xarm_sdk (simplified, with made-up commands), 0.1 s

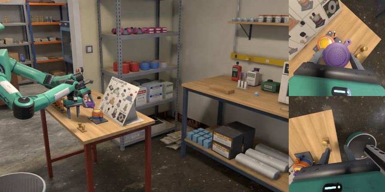R 520 -349 127, -1 1 -100, -97 -24 1, 48. L 656 -186 139, 31 -29 -91, -69 -72 0, 83. Base. Camera 331 -2049 788, 36 88 -30, 93 -38 0
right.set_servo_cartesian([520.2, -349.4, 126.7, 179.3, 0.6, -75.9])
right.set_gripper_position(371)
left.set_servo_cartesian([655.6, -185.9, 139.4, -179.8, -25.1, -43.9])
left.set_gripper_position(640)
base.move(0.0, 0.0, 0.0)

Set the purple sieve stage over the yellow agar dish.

right.set_servo_cartesian([520.5, -349.4, 126.6, 179.3, 0.6, -75.9])
left.set_servo_cartesian([680.1, -180.3, 139.1, -179.7, -25.2, -43.9])
left.set_gripper_position(564)
base.move(0.0, 0.1, 0.0)
